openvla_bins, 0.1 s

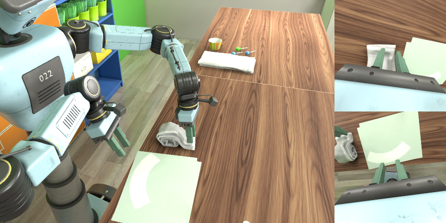R -130 106 818, 43 77 46, -21 59 -78, 30. L 86 89 1000, 12 88 47, -28 48 -83, 30. Camera 718, -2 -80 -60

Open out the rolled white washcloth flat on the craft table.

128 128 128 128 128 128 69 128 132 130 127 128 128 69
